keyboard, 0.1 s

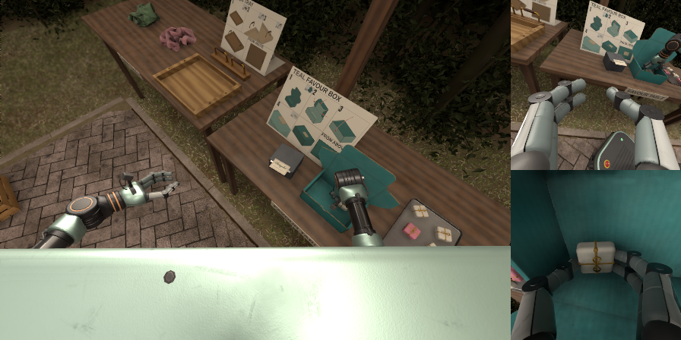R 376 795 275, 34 94 2, -67 23 70, 46, tips 0 -31 146, 12 32 146, -12 32 147. L -288 619 289, 73 36 58, 67 -24 -70, 30, tips 0 24 146, 12 -23 147, -12 -23 147. Base. Camera 825, 0 88 47, 100 0 0

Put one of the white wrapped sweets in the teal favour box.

R> z3 thumb 0 -2 0 index 0 1 0 middle 0 1 0 L> x1
